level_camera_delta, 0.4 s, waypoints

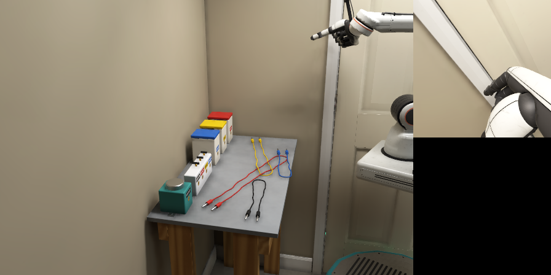R 517 231 1781, -61 36 70, 76 1 65, 97, tips 21 -16 175, 22 143 178, 9 62 106, -14 57 94, -30 54 87. Base. Camera 1624, -2 36 93, 100 4 0

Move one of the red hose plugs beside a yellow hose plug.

R499501500500500500501t500500500i500505498m500500500r500500501l500502498 B532536585
